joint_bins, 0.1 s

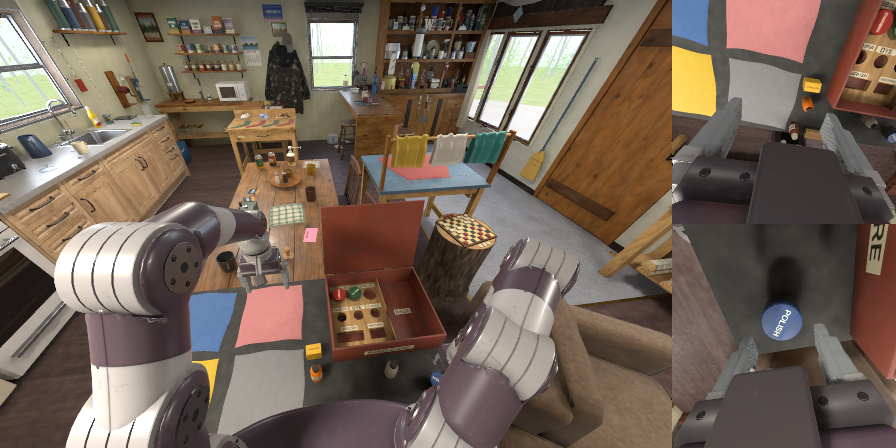R joints 50 43 21 127 0 -12 -139, 222 -378 91, 0 0 -100, 100 0 0, 68. L joints -9 18 4 105 0 53 9, 433 131 357, 0 0 -100, 0 -100 0, 94. Torso joints 810. Base. Camera 27 -13 896, 77 -10 -63, -13 -99 0

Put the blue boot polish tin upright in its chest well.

128 130 128 127 128 127 128 201 128 128 128 128 128 128 128 255 128 128 128 128
